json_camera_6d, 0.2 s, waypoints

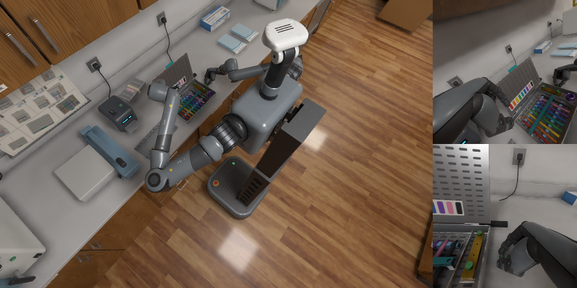R -59 -412 1427, -42 67 61, -54 -73 42, 0, tips 16 33 124, 24 55 125, 6 44 68, -13 41 61. L -244 -255 1081, 15 25 96, 48 83 -29, 11, tips 17 -27 123, 25 -65 125, 6 -44 75, -13 -40 67. Base. Camera 1121, 4 -44 -90
{"right": {"position": [-0.059, -0.412, 1.427], "rotation": [-0.724, 0.154, -0.672, -0.545, -0.725, 0.421], "gripper": 0.000, "thumb": [0.016, 0.033, 0.124], "index": [0.024, 0.055, 0.125], "middle": [0.006, 0.044, 0.068], "ring": [-0.013, 0.041, 0.061]}, "left": {"position": [-0.244, -0.255, 1.081], "rotation": [0.865, -0.502, -0.005, 0.479, 0.828, -0.293], "gripper": 0.011, "thumb": [0.017, -0.027, 0.123], "index": [0.025, -0.065, 0.125], "middle": [0.006, -0.044, 0.075], "ring": [-0.013, -0.040, 0.067]}, "base": [0.000, 0.000, 0.000]}

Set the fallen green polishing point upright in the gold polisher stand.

{"right": {"position": [-0.051, -0.422, 1.430], "rotation": [-0.778, 0.256, -0.574, -0.533, -0.753, 0.387], "gripper": 0.000, "thumb": [0.017, 0.039, 0.123], "index": [0.024, 0.052, 0.123], "middle": [0.006, 0.044, 0.069], "ring": [-0.013, 0.041, 0.061]}, "left": {"position": [-0.244, -0.255, 1.081], "rotation": [0.864, -0.503, -0.002, 0.480, 0.827, -0.292], "gripper": 0.010, "thumb": [0.017, -0.027, 0.123], "index": [0.025, -0.065, 0.125], "middle": [0.006, -0.044, 0.076], "ring": [-0.013, -0.040, 0.067]}, "base": [0.000, 0.000, 0.000]}
